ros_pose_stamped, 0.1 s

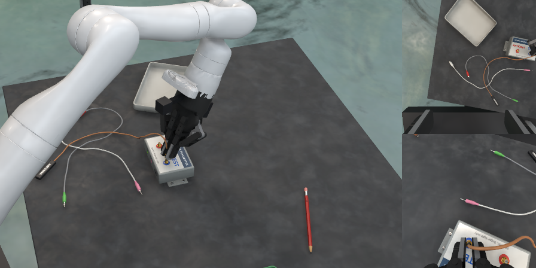R 543 -215 919, -49 -11 -86, -21 98 0, 8. L 458 39 1180, 0 0 -100, 0 -100 0, 85. Camera 37 -1129 1903, 40 63 -67, 86 -51 4
right_pose: {position: {x: 0.5428, y: -0.2151, z: 0.9192}, orientation: {x: 0.103, y: -0.960, z: 0.028, w: 0.260}}
right_gripper: {position: 0.0075}
left_pose: {position: {x: 0.4582, y: 0.0393, z: 1.1797}, orientation: {x: 1.000, y: 0.000, z: 0.000, w: 0.000}}
left_gripper: {position: 0.0854}

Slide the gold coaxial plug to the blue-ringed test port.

right_pose: {position: {x: 0.5438, y: -0.2154, z: 0.9162}, orientation: {x: 0.103, y: -0.960, z: 0.028, w: 0.260}}
right_gripper: {position: 0.0049}
